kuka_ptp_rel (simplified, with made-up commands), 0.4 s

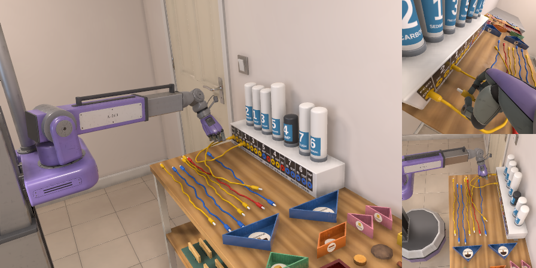R joints -17 82 166 -29 -78 120, 733 117 54, 29 19 -94, -1 -98 -21, 0, tips 18 37 105, 19 57 103, 7 32 70, -8 28 63, -17 31 56. Torso joints 707. Base. Camera -2 -1341 767, 37 85 -38, 89 -44 -11

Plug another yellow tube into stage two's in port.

PTP_REL {A1 0.43, A2 -1.07, A3 25.2, A4 -0.19, A5 0.74, A6 0.36}
SET_thumb({thumb_x -1.6, thumb_y -10.5, thumb_z 11.0})
SET_index({index_x -3.4, index_y 11.5, index_z 12.5})
SET_middle({middle_x 0.0, middle_y -1.1, middle_z -0.4})
SET_little({little_x -0.4, little_y 0.0, little_z -1.8})
